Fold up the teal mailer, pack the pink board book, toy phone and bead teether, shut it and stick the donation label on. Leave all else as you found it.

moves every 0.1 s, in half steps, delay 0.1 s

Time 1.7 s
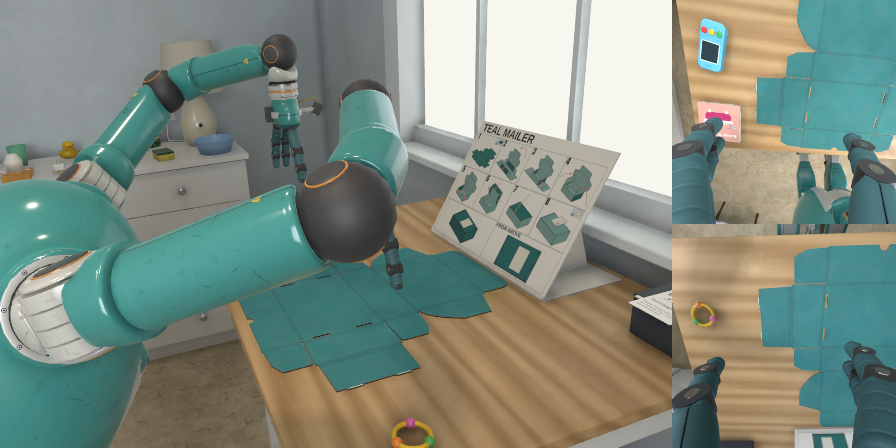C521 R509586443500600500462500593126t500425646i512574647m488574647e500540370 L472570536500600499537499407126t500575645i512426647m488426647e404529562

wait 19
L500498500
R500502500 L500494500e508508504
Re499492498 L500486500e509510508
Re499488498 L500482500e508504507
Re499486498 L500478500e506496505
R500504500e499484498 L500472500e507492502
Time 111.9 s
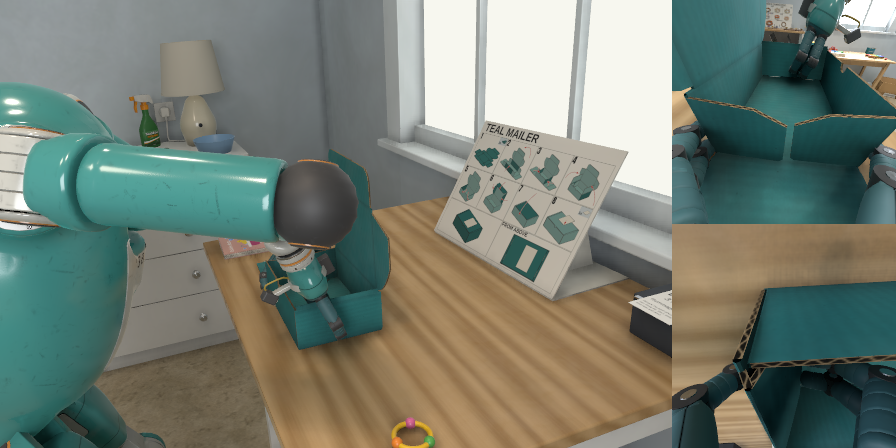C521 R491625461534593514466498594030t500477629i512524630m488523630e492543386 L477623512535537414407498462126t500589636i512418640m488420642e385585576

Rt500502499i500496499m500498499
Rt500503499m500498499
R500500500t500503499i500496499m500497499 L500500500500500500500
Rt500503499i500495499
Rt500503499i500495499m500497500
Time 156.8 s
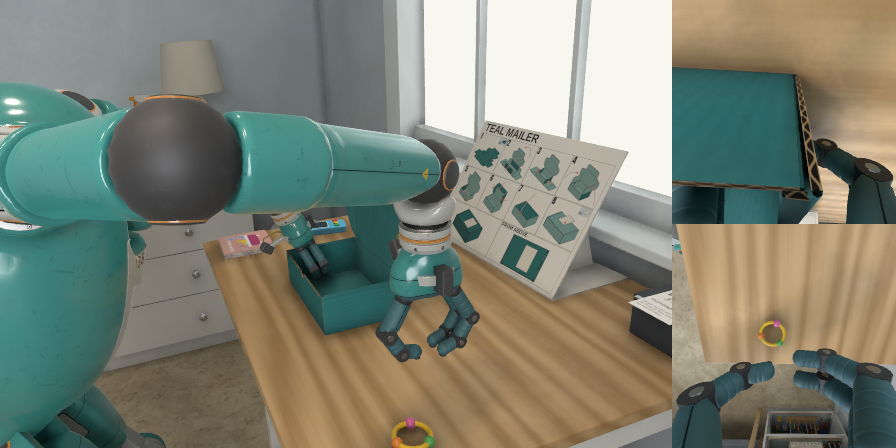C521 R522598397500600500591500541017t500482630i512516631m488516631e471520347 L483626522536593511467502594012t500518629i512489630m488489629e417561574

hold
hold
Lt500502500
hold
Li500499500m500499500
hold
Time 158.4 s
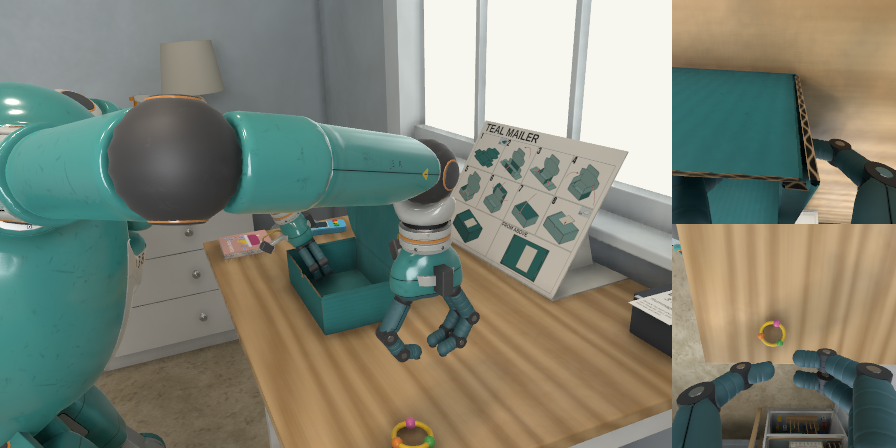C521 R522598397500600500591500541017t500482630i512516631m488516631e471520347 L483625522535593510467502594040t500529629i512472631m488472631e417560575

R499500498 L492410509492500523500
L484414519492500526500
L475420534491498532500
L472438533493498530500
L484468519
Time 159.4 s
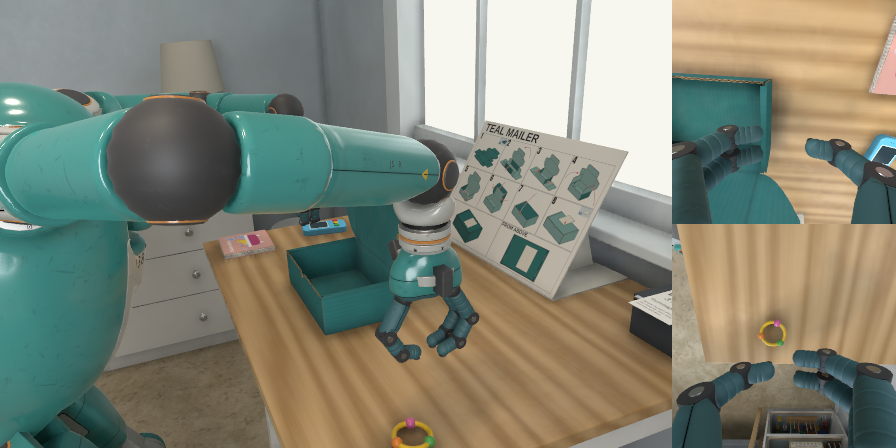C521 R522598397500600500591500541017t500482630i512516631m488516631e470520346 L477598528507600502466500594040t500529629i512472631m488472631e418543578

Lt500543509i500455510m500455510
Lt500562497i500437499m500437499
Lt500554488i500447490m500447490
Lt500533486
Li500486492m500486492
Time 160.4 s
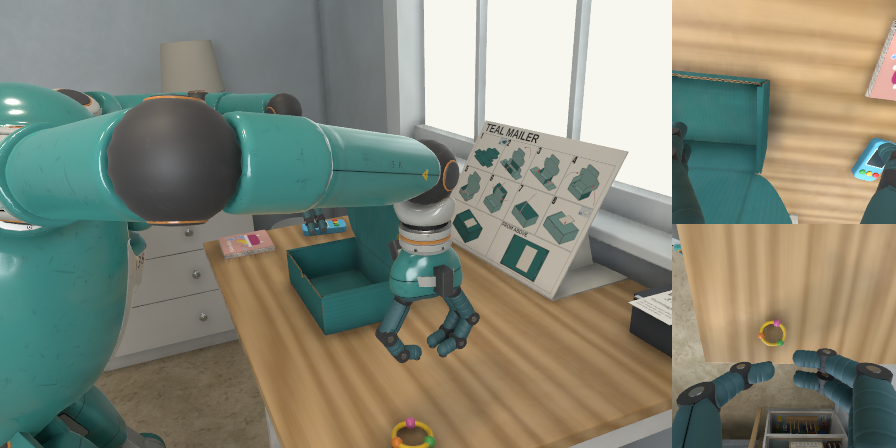C521 R522599397499600500591500541017t500482630i512516631m488516631e470520346 L475598531506600502459501591126t500598629i512403632m488403632e417543579

L422490586497432502500t500492506i500506504m500506504
L422492586497432502500t500493504i500505502m500505502
L425494583497432502500t500499501i500502502m500502502
L430502577497432502500t500497502i500504502m500504502
L438512567497432502500t500486507i500512506m500512506
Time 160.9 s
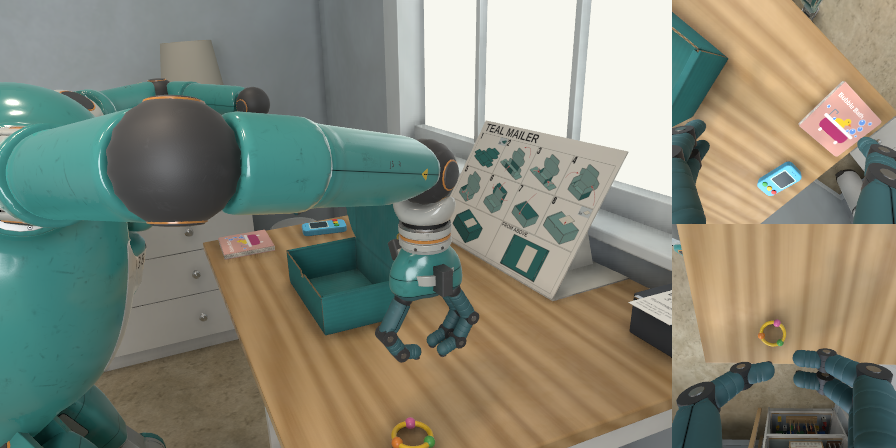C521 R522598397500600500591500541017t500482630i512516631m488516631e470521346 L454596553503600502413502549126t500587638i512413638m488413639e391536591

L444522562497432502500t500500501i500501501m500501501
L446526558497432502500t500490504i500508504m500508504
L448526557498434501500t500505498i500496499m500496499
L449528556498434501500t500504498m500497499
L459522546498444501500i500496498
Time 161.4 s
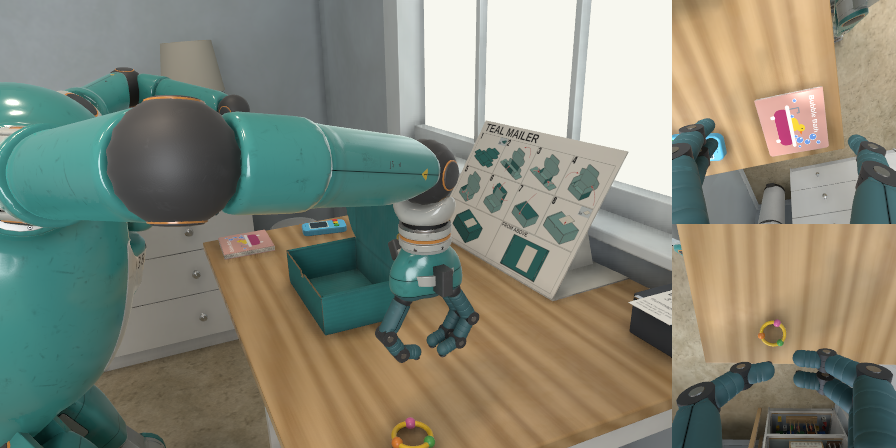C521 R522598397500600500591500541017t500482630i512516631m488516631e470521346 L439602569500600501401501488126t500581642i512418642m488419642e371528593

L478512524498472501500
hold
L500500500500500500500
hold
L498514501500498500500
L497548502500494500500
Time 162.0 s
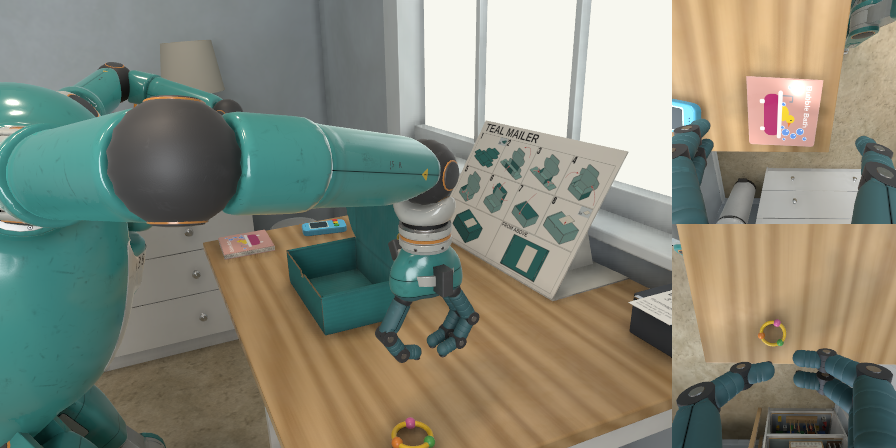C521 R522598397500600500591500541017t500482630i512516631m488516631e470521346 L435604574500600500405500469126t500585639i512416640m488416641e365525593

L494570505500490500500
L495570504500492500500
L498560504502494499500
L498552501e511522502
L500538500e508512501
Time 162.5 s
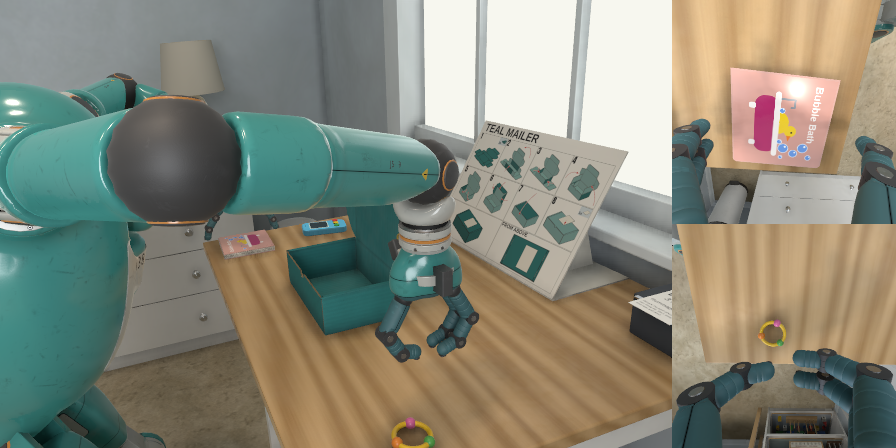C521 R522598397500600500591500541017t500482630i512516631m488516631e470521346 L434620575500600500407500463126t500585639i512416640m488416641e367532593

L500518500
L500504500
hold
hold
hold
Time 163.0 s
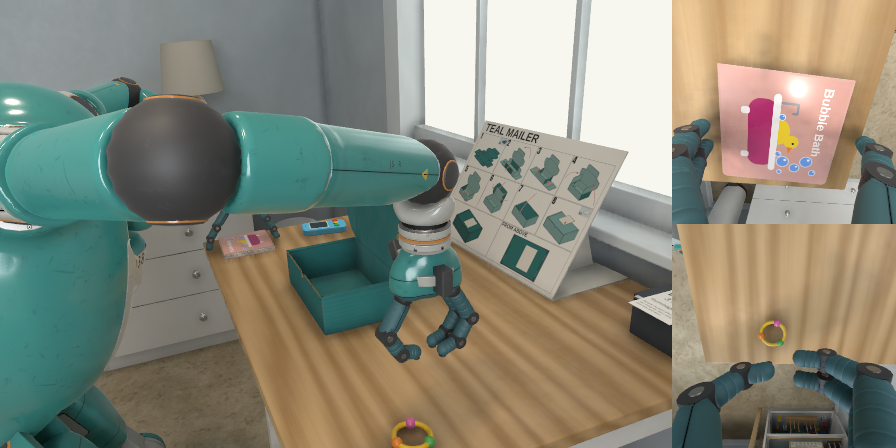C521 R522598397500600500591500541017t500482630i512516631m488516631e470520346 L433625575500600500407500463126t500585639i512416640m488416641e369534593

hold
L500498500
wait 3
Lt500492505i500506504m500508505
Lt500494503i500502501m500502501
Lt500488505i500508504m500510504
Lt500497502i500504503m500506503
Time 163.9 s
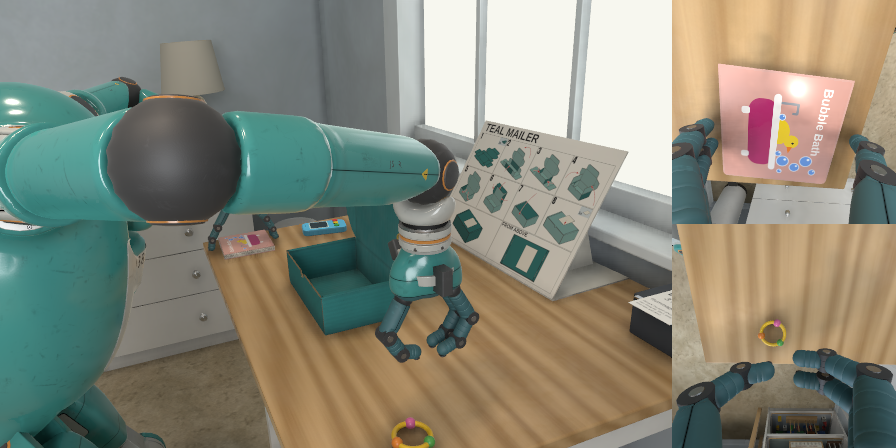C521 R522598397500600500591500541017t500482630i512516631m488516631e470520346 L433625575500600500407500463126t500579643i512419642m488420643e368534594

Lt500500501i500503502m500503502
Lt500501500i500503502m500503502
Lt500498501i500505502
Lt500490503i500508503m500508503
Lt500477506i500518505m500518505
Lt500501500i500500501m500501500
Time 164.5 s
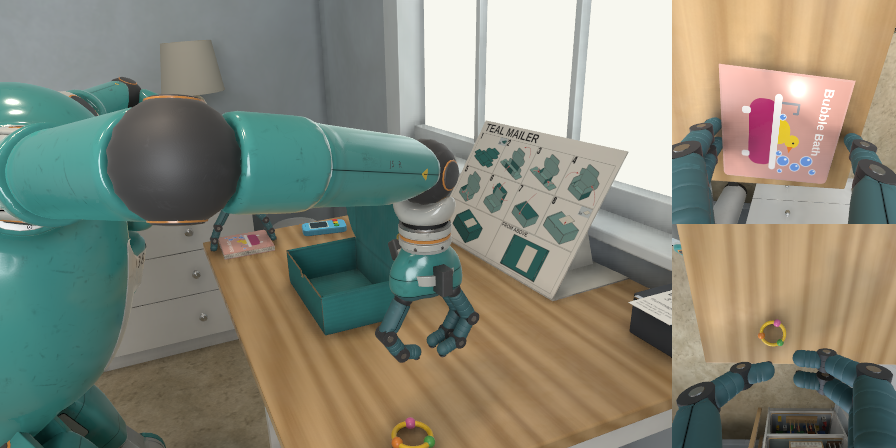C521 R522598397500600500591500541017t500482630i512516631m488516631e470520346 L434625575500600500407500463126t500574646i512427646m488426646e368534594

Li500496499m500497499
Lt500507498i500495499m500496499
L493500498t500503499i500498499
L476500491
L462500486t500499500m500501500
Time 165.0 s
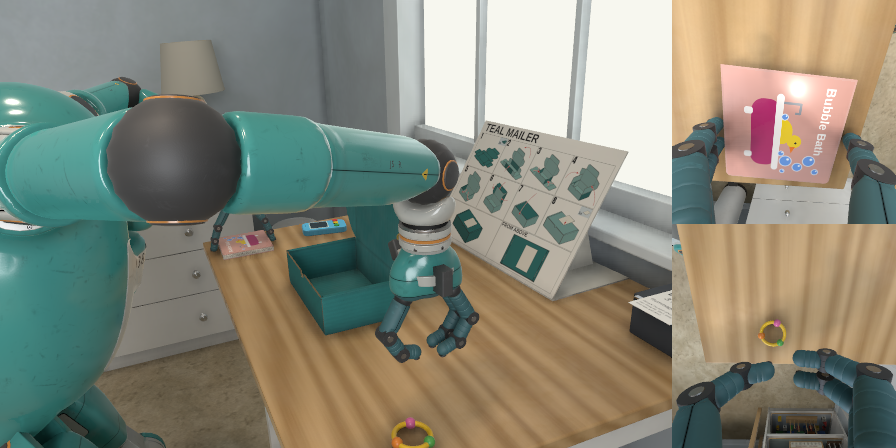C521 R522598397500600500591500541017t500482630i512516631m488516631e470520346 L433625575500600500407500463126t500575646i512427647m488426646e368534593

L459500486t500499500
L464500485
L470502487500500497500
L477504492502500493500
L488508497504500489500
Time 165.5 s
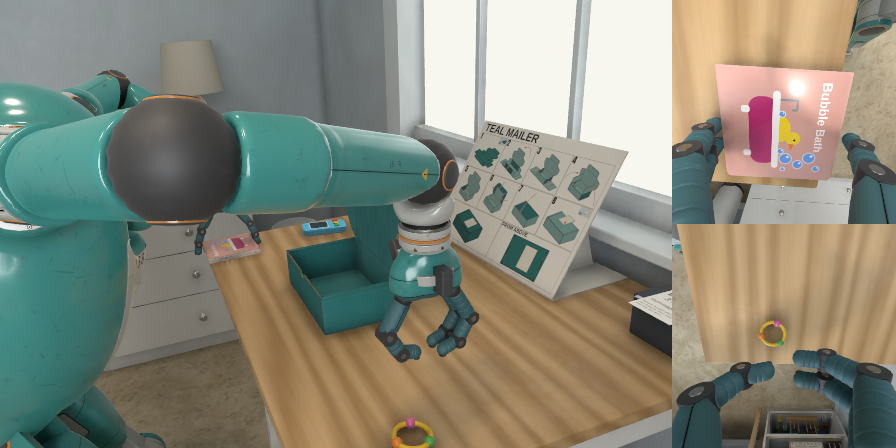C521 R522598397500600500591500541017t500482630i512516631m488516631e470520346 L424625571501600501407501463126t500574646i512426647m488427646e362529593

L496508498503500488500
hold
Li500501500
hold
hold
Lt500493500i500508500m500508500
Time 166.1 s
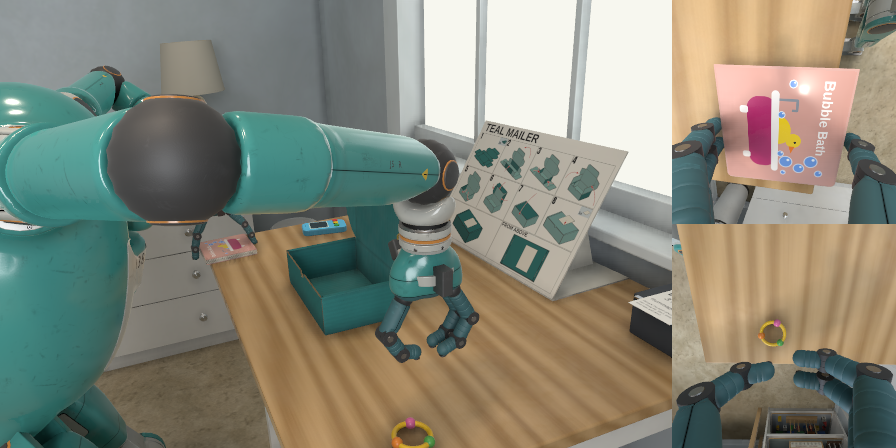C521 R522598397500600500591500541017t500482630i512516631m488516631e470520346 L422626570508600503408509463126t500574646i512427646m488427646e359527592

Lt500488500i500513500m500513500
Lt500489500i500512500m500512500
Lt500497502i500501501m500501501
Lt500487505i500507504m500507504
Lt500478506i500515505m500515505
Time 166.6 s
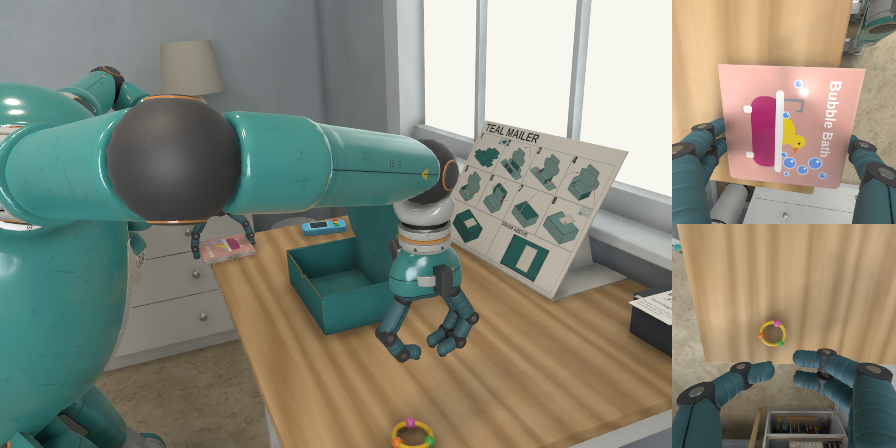C521 R522598397500600500591500541017t500482630i512516631m488516631e470520346 L422626570508600503408508463121t500570645i512432646m488432646e360527592

Lt500475504i500520504m500519504
Li500520503m500520503
Lt500475503
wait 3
L500494500
L500482500
L510460490500508500500
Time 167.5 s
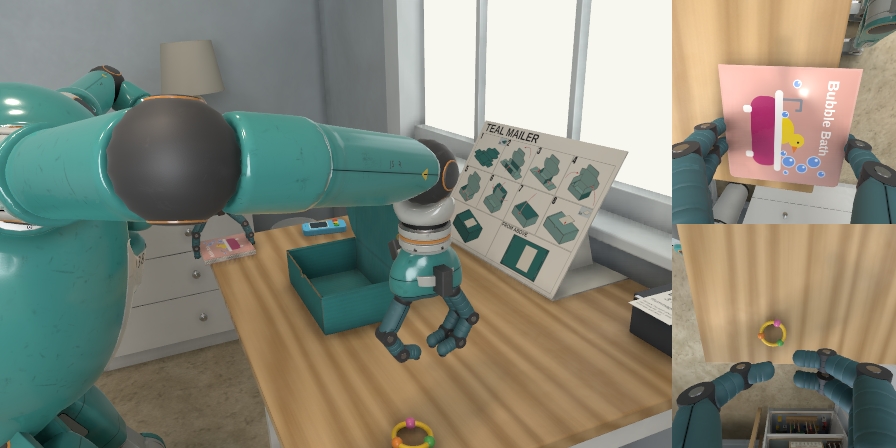C521 R522598397500600500591500541017t500482630i512516631m488516631e470520346 L422625570508600503408508463118t500569646i512433647m488433647e359527592

L527432470501522502500
L547416452501536502500
L558424441502546503500
L565438434501552504500
L571450427501556504500
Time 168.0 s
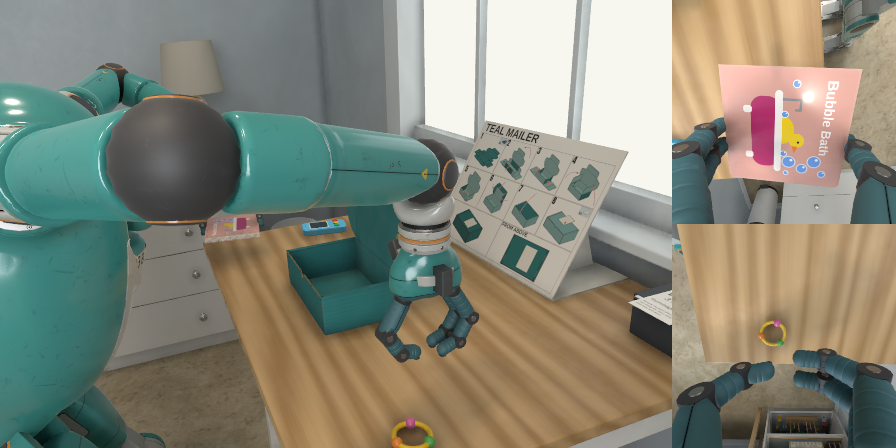C521 R522598397500600500591500541017t500482630i512516631m488516631e470520346 L433608560507600502401507491118t500568646i512433647m488433647e364526593

L575456424501560504500e603546498
L577462420502560503500e615540487
L577470420501556502500e618536474
L579486419500550503500e621538465
L581496417501546502500e618532454
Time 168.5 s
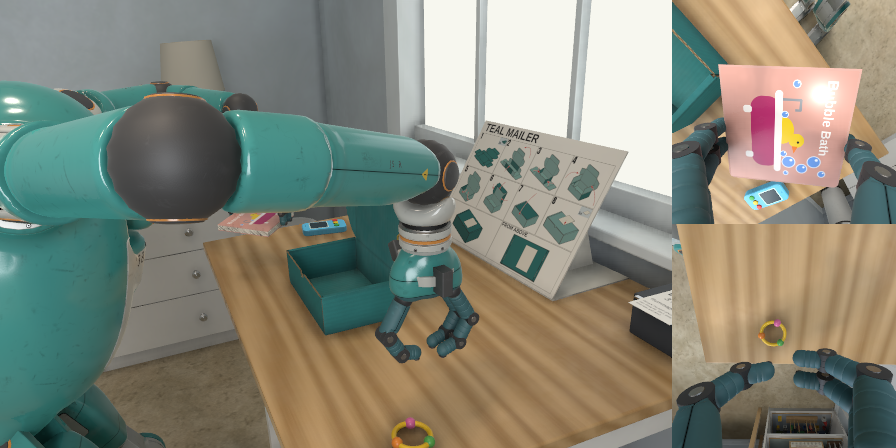C521 R522599397499600500591501541017t500482630i512516631m488516631e470520347 L453597539504600500410504544118t500568646i512433647m488433647e392538590

L581502417501544502500
L581504417501542502500
L582508416501542502500
L581506417501542502500
L581506417501542502500
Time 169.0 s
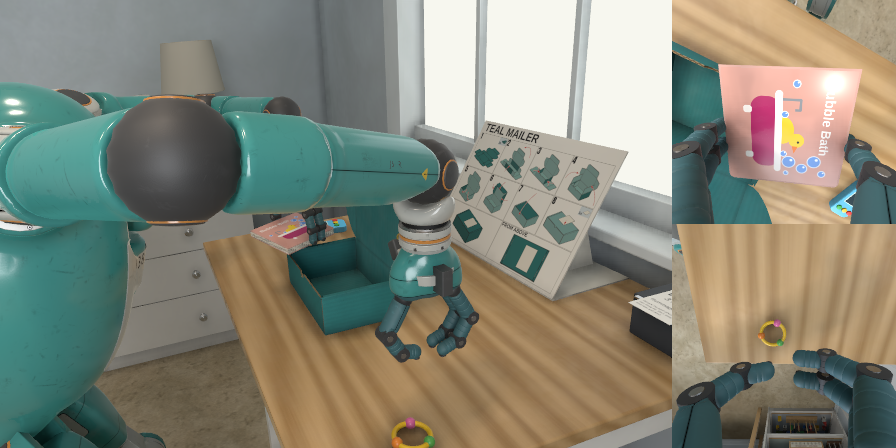C521 R522598397500600500591500541017t500482630i512516631m488516631e470520346 L475599516502600500435501576118t500568646i512433647m488433647e422545575

L581506415500544500500
R500500500 L581504417500542500500
L565504434500534500500
L532502466500518500500
L507500492
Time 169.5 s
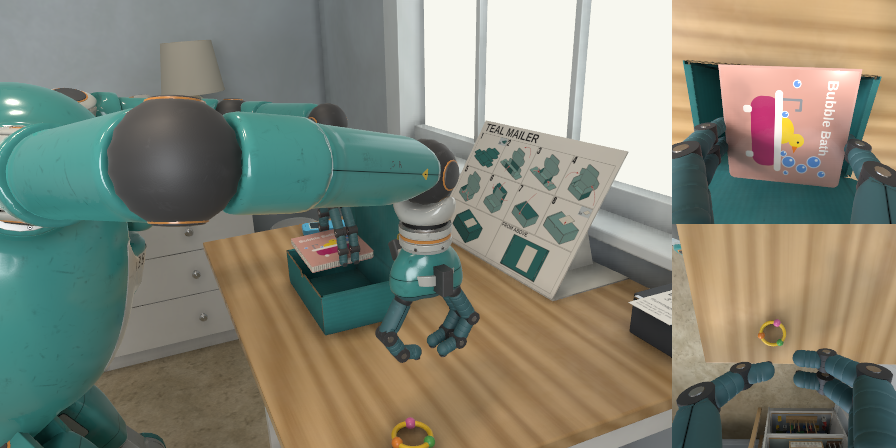C521 R522598397500600500591500541017t500482630i512516631m488516631e470520346 L494600497499600500465500594118t500568646i512433647m488433647e442546551

hold
hold
L507528502499500498500
L512556506498500497500e496522498
L509570506
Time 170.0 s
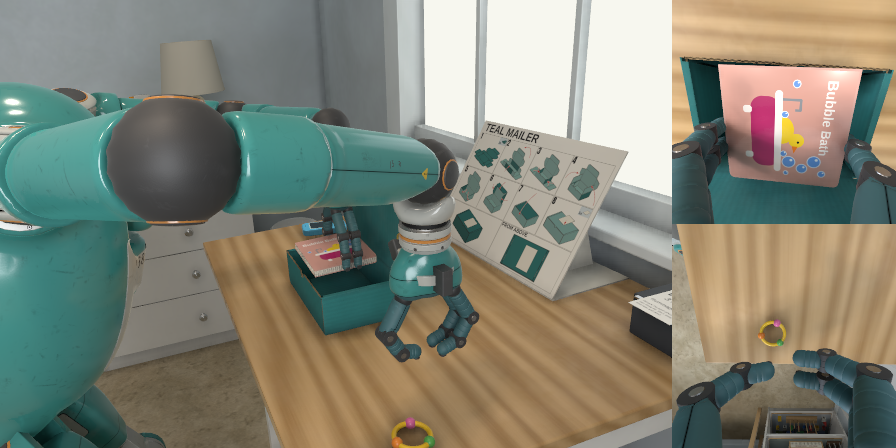C521 R522598397500600500591500541017t500482630i512516631m488516631e470520346 L495604496500600499467501594118t500568646i512433647m488433647e442547550

L505564504
L500564500
L500554500
L500544500
L500532500
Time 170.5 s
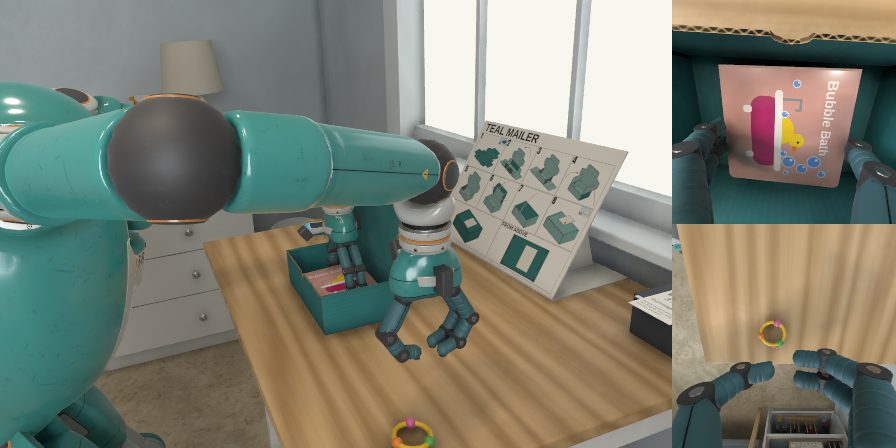C521 R522598397499600500591500541017t500482630i512516631m488516631e470520347 L496621497501600499466501594118t500568646i512433647m488433647e441555548

L500516500
hold
L500500500
L500500500498500501500
hold
hold
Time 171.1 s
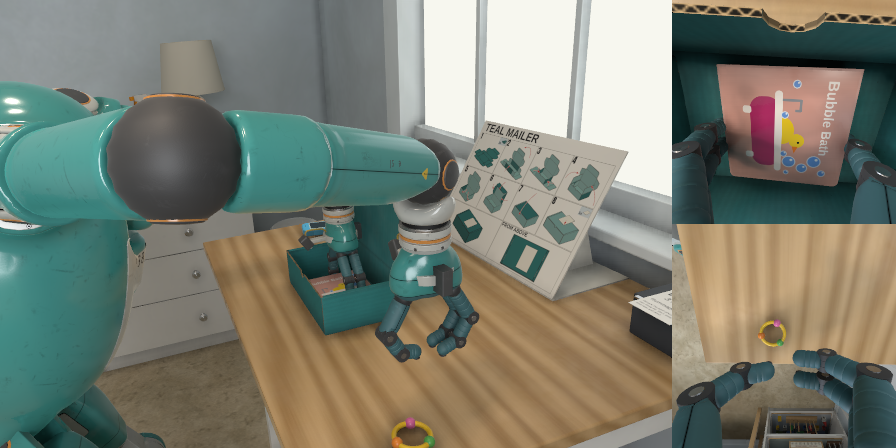C521 R522598397500600500591500541017t500482630i512516631m488516631e470520346 L496624497501600498466502594118t500568646i512433647m488433647e440558548

Lt500481504i500514503m500514503
Lt500494501i500505501m500505501
Lt500501500i500499500m500499500
Lt500502500i500498500m500498500
Lt500503500i500497500m500497500
Lt500503500i500496500m500496500
Lt500507498i500493498m500493498
Li500494498m500494498
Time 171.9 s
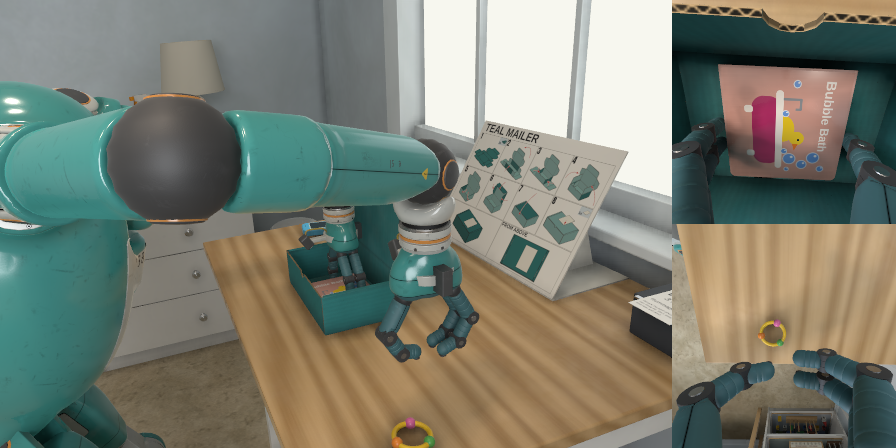C521 R522598397500600500591500541017t500482630i512516631m488516631e470520346 L496624497501600498466502594126t500573645i512428646m488429647e440558548

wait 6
Lm500499500
hold
hold
hold
L500496500
L500478500
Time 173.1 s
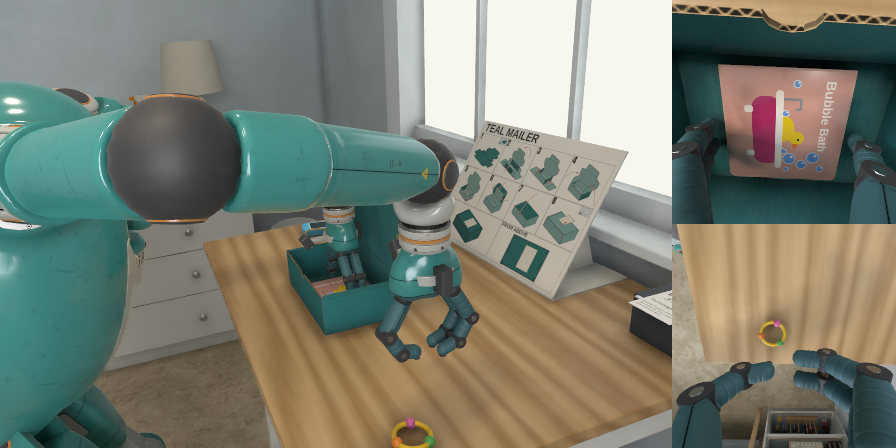C521 R522598397500600500591500541017t500482630i512516631m488516631e470520347 L496624497501600498466502594126t500579643i512423645m488422645e440558548

L500456500
L500436500
L500424500
L500416500e508452507
L500420500e508452504
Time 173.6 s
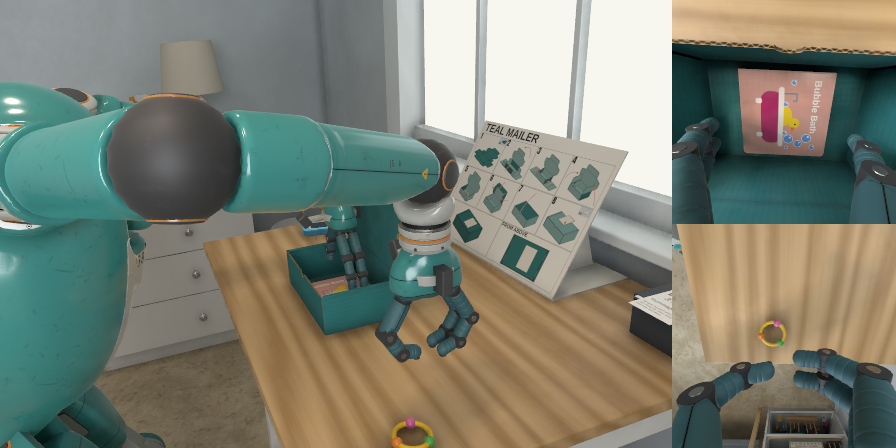C521 R522598397500600500591500541017t500482630i512516631m488516631e470520346 L497611497501600498466502594126t500579643i512423645m488422645e441551549

L500448500
hold
L500500500
hold
L498500507t500494502i500503502m500506502
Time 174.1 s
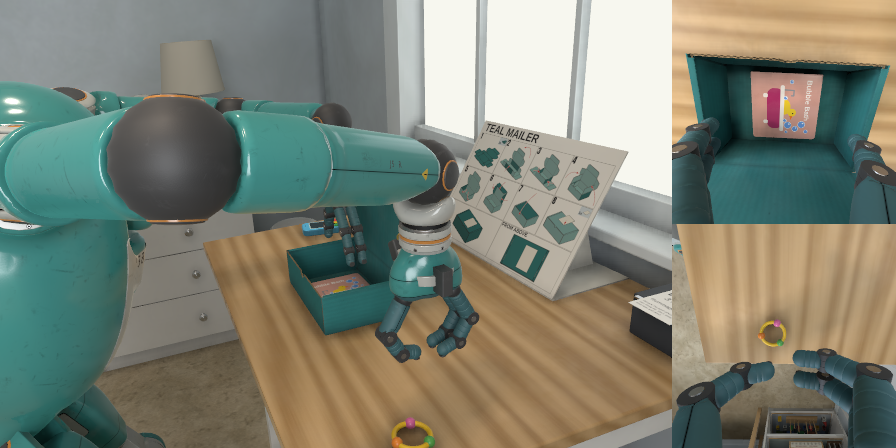C521 R522598397499600500591500541017t500482630i512516631m488516631e470520347 L496600497501600498466502594126t500579643i512423645m488422645e442545550

L481494544500502500500t500486502i500511502m500514502
L465490586500504500500i500512502
L457488610500504500500t500490500i500512500m500512500
L455488611501504502500t500492500i500511500m500511500
L454486609501504502500i500511500m500510500
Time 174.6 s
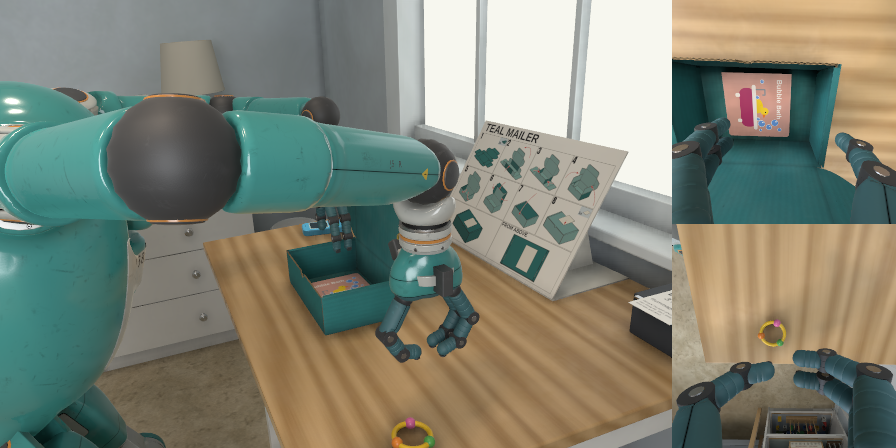C521 R522598397500600500591500541017t500482630i512516631m488516631e470520346 L490598512501600498469502595112t500565646i512435647m488437647e434544563

L456486608501504502500t500495500i500505500m500505500e430480570
L461490609501506502500t500495500i500505500m500504500e430478560
L469496608501506502500t500500501i500502500m500502500e433484550
L485504611501506502500t500496501i500509500m500509500e445490536
L499518613501506502500t500497500i500501500m500501500e461498524
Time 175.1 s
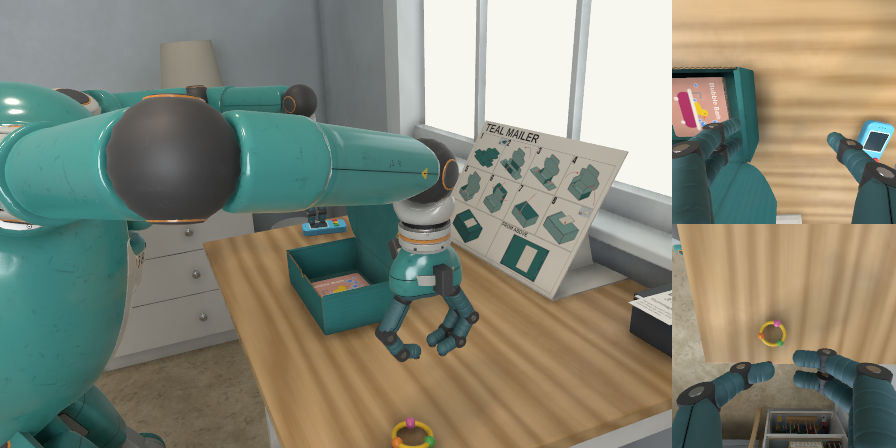C521 R522598397500600500591500541017t500482630i512516631m488516631e470520346 L480595539501600499473501596094t500557646i512445647m488446647e415540581

L512518616500508500500t500493499i500505500m500504500
L513522615501508502500t500499499i500497500m500496500
L515520616503508500500m500497500
L515520614503508500500i500497500
L513522615502508499500
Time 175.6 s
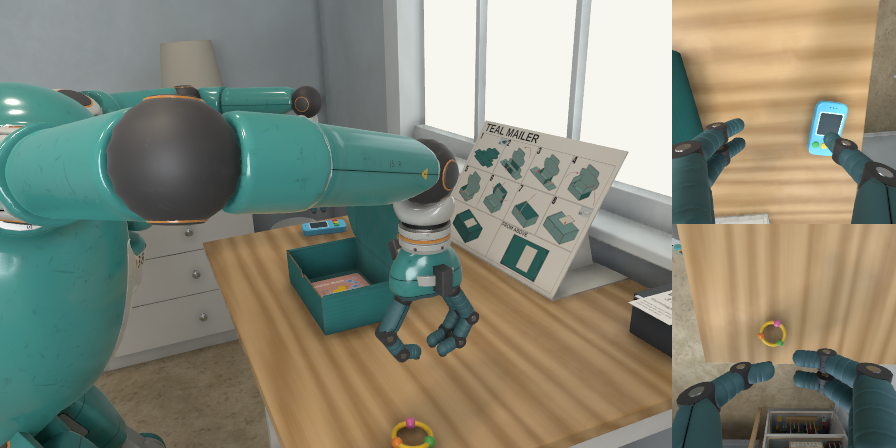C521 R522598397500600500591500541017t500482630i512516631m488516631e470520346 L481600573500600499480501598088t500553646i512448647m488448647e407540585

L513520605502508499500
L508512567
hold
hold
hold
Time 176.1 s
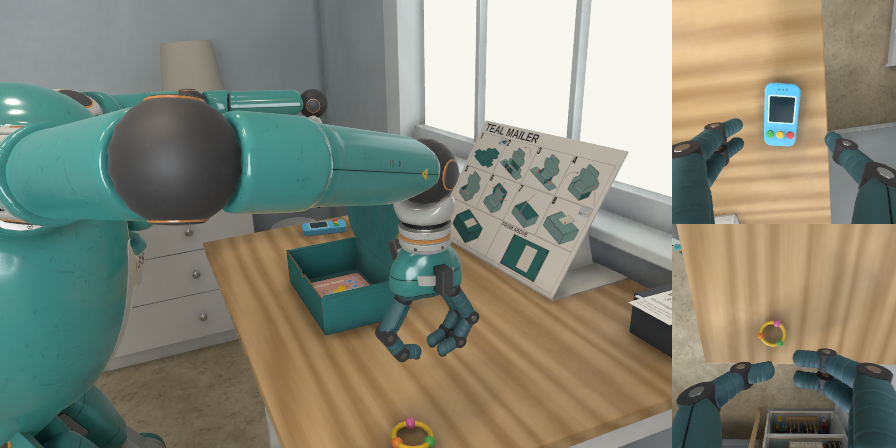C521 R522598397500600500591500541017t500482630i512516631m488516631e470520346 L484604594500600499485501599090t500554646i512447647m488447647e410542583

L504534505503502500500t500494500i500504500m500504500
L508566507503504500500t500493500
L506576505500504500500i500505500m500504500e513530488
L504564505500504500500t500498500i500504500m500504500
L502554503
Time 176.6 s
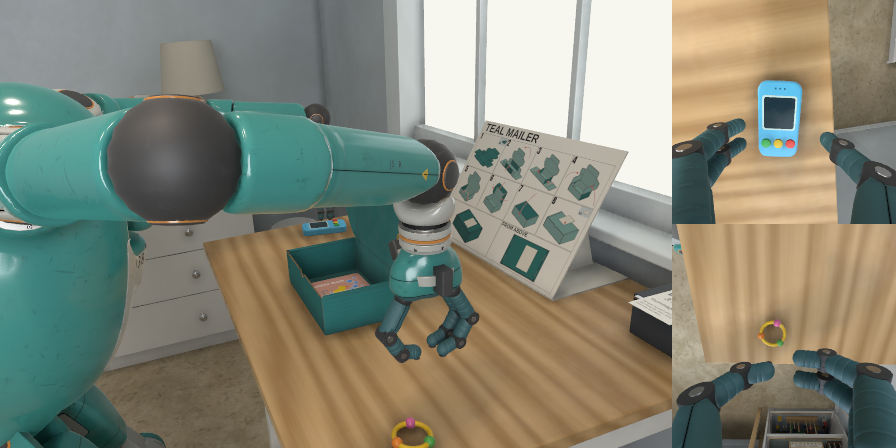C521 R522598397500600500591500541017t500482630i512516631m488516631e470520346 L485615595500600500487500599080t500548646i512451647m488451647e412547582

L500546500t500504500i500501500m500501500
L500526500t500496500i500505500m500505500
L500508500t500499500i500501500m500501500
Lt500493500i500506500m500506500
Lt500501500i500499500m500499500
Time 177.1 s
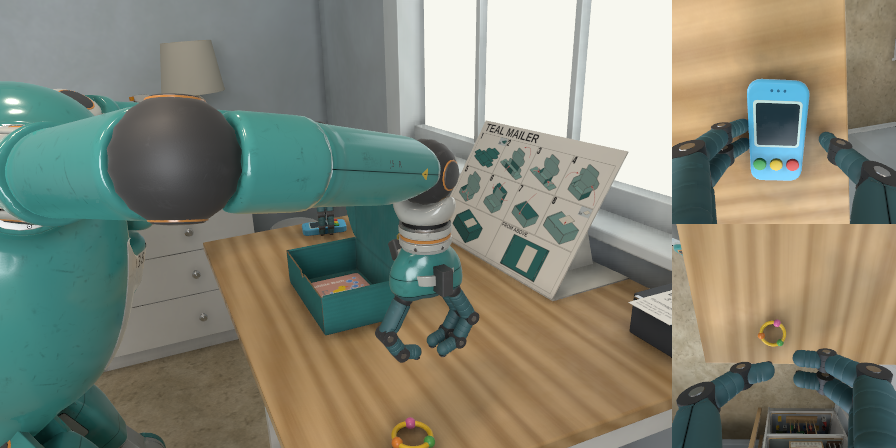C521 R522598397499600500591500541017t500482630i512516631m488516631e470520346 L485625595500600500488500599075t500547646i512455647m488455647e413551580

Lt500498500i500504500m500504500
Lt500496500i500505500m500505500
Li500505500m500505500
Lt500495500i500505500m500505500
Lt500495500i500505500m500505500
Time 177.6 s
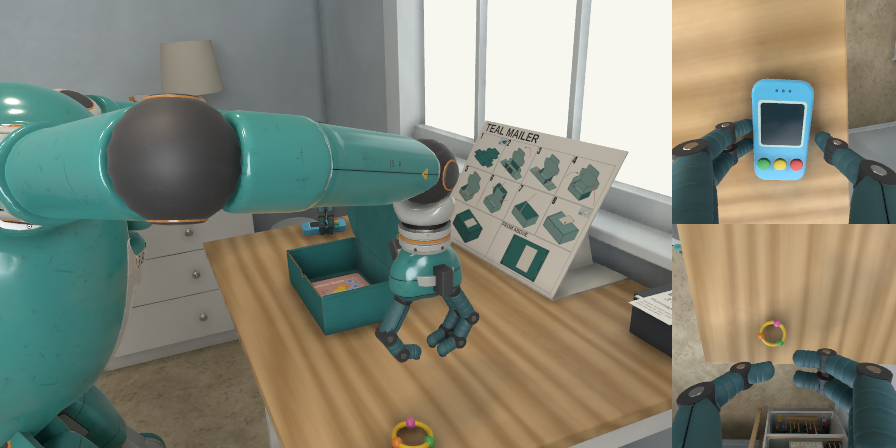C521 R522598397500600500591500541017t500482630i512516631m488516631e470520346 L485624595500600501488499599067t500543646i512459647m488459647e413551580

Lt500495500i500505500m500505500
Lt500495500i500505500m500505500
Lt500499500i500501500m500501500
Lt500493499i500505499m500505499
Lt500486497i500510498m500510498
Lt500482496i500513497m500513497
hold
Lt500482497i500514498m500514498
Lt500482496
hold
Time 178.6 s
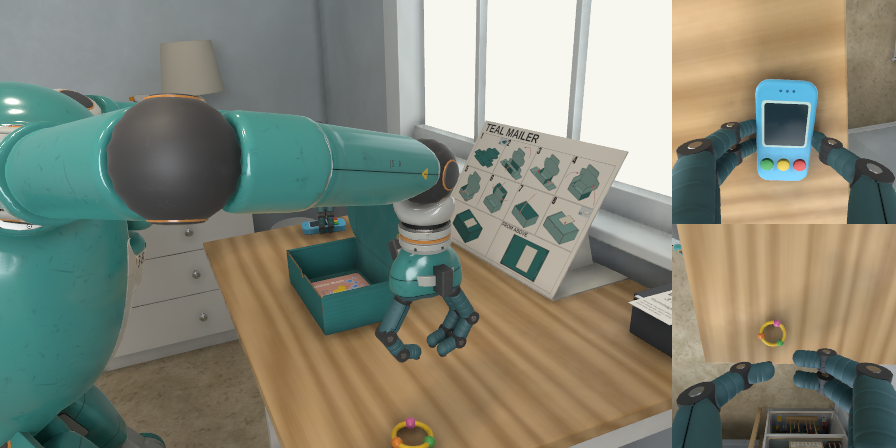C521 R522598397500600500591500541017t500482630i512516631m488516631e470520346 L485625595500600501488499599054t500537645i512465646m488465646e413551580

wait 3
L500496500
L500486500
L498470497
L482448476500498500500
L464430455500496500500
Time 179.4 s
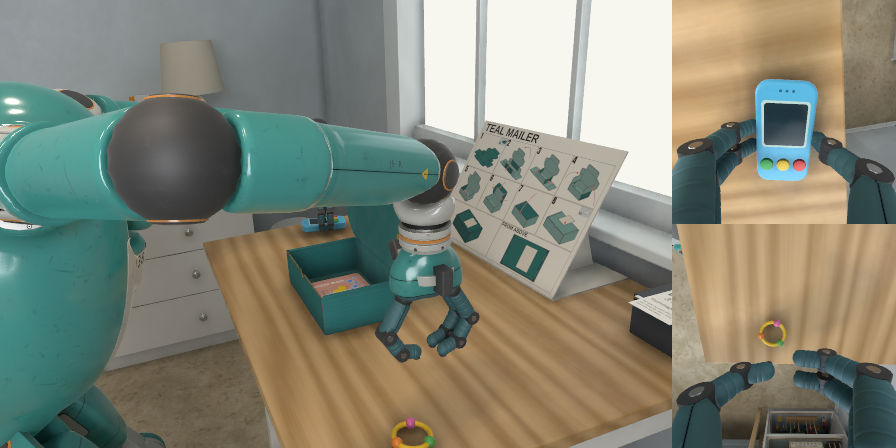C521 R522598397500600500591500541017t500482630i512516631m488516631e470520346 L485622594500600500488499599054t500536645i512465647m488465647e412550580

L452430439500494500500
L444440429500492500500e444460529
L440452423498492501500e446462525
L437458420497492500500
L436464418498494501500
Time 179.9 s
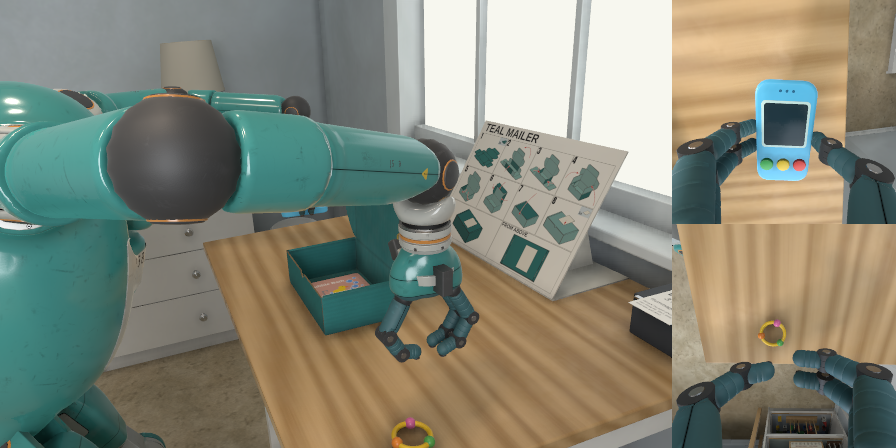C521 R522598397500600500591500541017t500482630i512516631m488516631e470520346 L472605578500600501482499598054t500536645i512465647m488465647e398540589

L443464418498494501500
L468474414498492501500
L499484411498492501500
L529496408498494501500
L551504407498496501500
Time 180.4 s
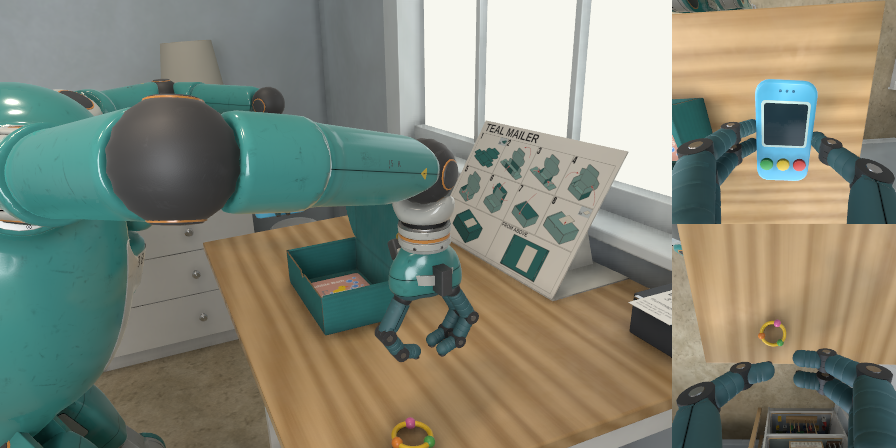C521 R522598397500600500591500541017t500482630i512516631m488516631e470520346 L462597556500600501476499597054t500536645i512465647m488465647e395537590

L561508407498494501500e592520456
L561506407
L558506407499496498500
L558506407499494498500
L559508408500494500500
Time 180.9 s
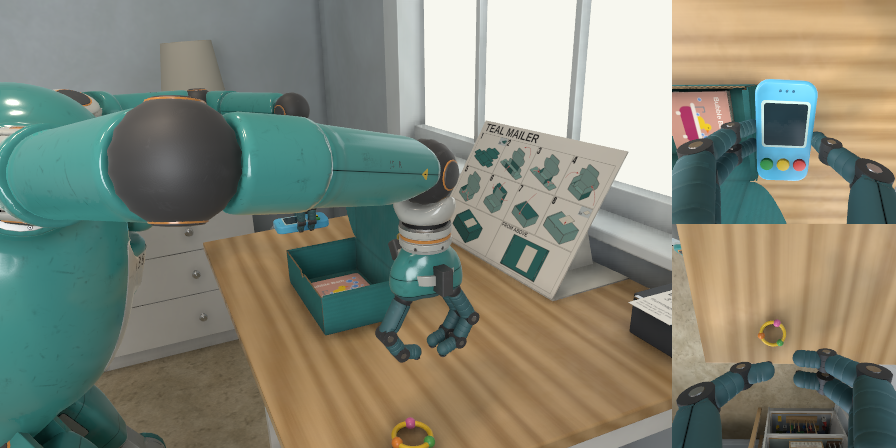C521 R522598397500600500591500541017t500482630i512516631m488516631e470521346 L475599533499600501472499596054t500536645i512465647m488465647e419543578

L559506408500494500500
L558506407
L554506412500496497500
L535504446
hold
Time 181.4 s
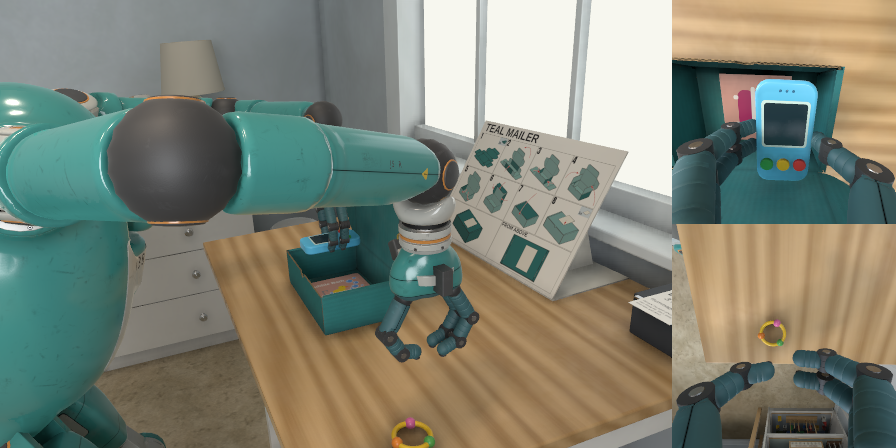C521 R522598397500600500591500541017t500482630i512516631m488516631e470521346 L493601506499600501467499594054t500536645i512465647m488465647e438546557

L500498500
L498500501
hold
hold
L500532500e497510500
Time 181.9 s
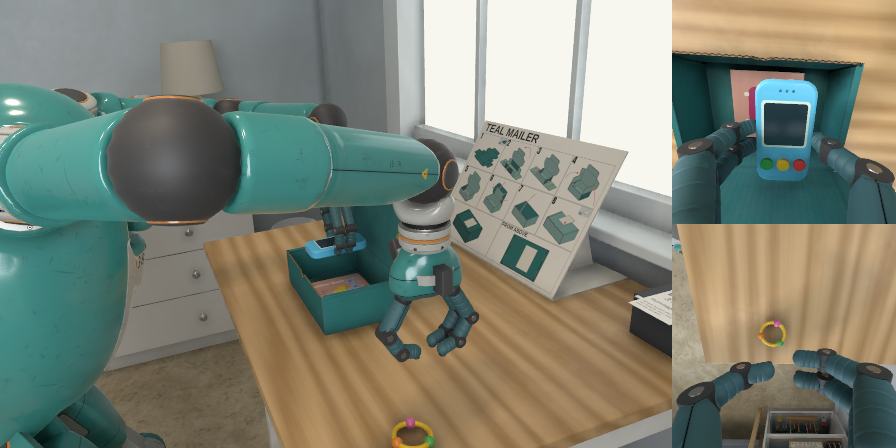C521 R522598397500600500591500541017t500482630i512516631m488516631e470521346 L494601504500600501466499594054t500536645i512465647m488465647e440546555

L500564500e495526496
L498576501e494536495
L498568501e495534496
L500554500
L500538500
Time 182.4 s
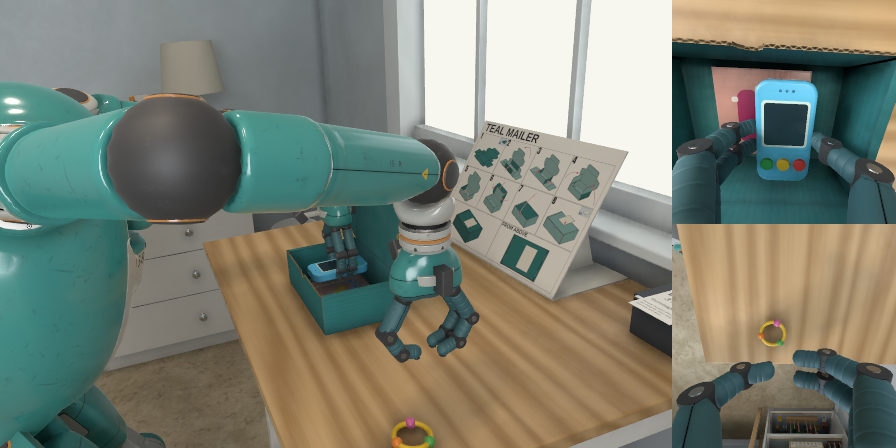C521 R522599397499600500591500541017t500482630i512516631m488516631e470520346 L494615504500600501466499594054t500536645i512465647m488465647e439552554

L500520500
hold
L500502500
hold
L500500500
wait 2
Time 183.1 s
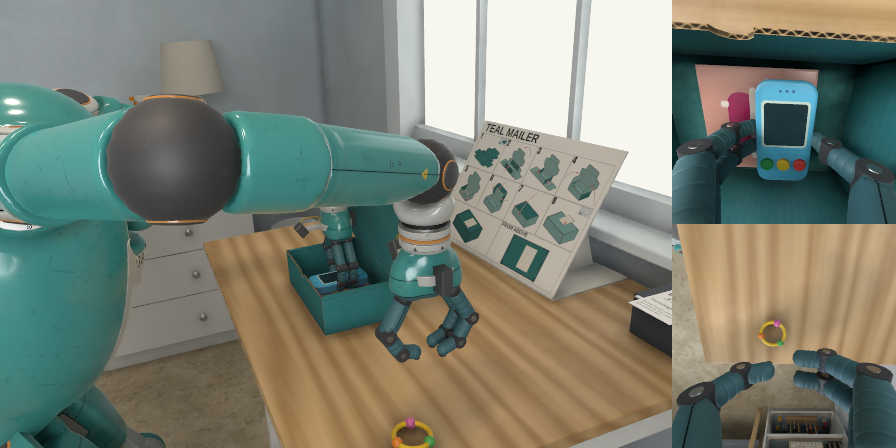C521 R522598397500600500591500541017t500482630i512516631m488516631e470520346 L494620504500600501466499594056t500538645i512464647m488464647e438555553

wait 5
Lt500484497
Lt500492499i500506499m500507499
L500502500t500501500i500499500m500499500
Lt500502500i500498500m500498500
Lt500502500i500497500m500497500
Lt500503500i500496500m500496500
Lt500508500i500492500m500492500
Lt500507500
hold
Lt500501500i500498500
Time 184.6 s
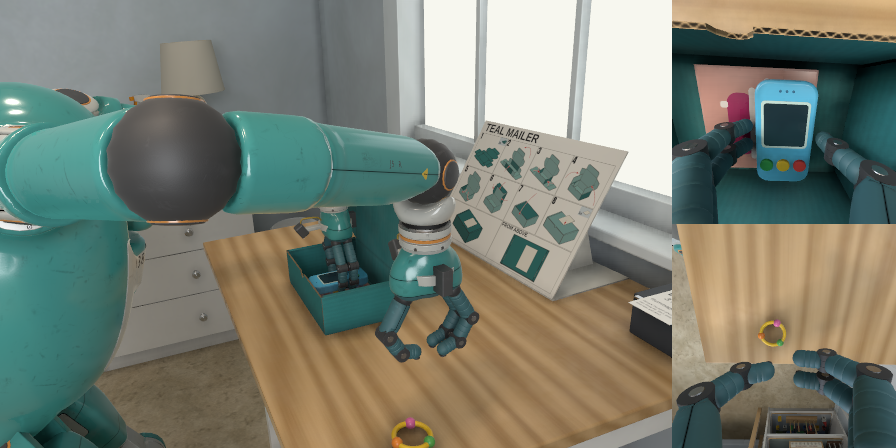C521 R522598397500600500591500541017t500482630i512516631m488516631e470520346 L494620504500600501466499594071t500545645i512457647m488457647e438555553

hold
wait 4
L500480500
L500452500
L502422499
L500404500
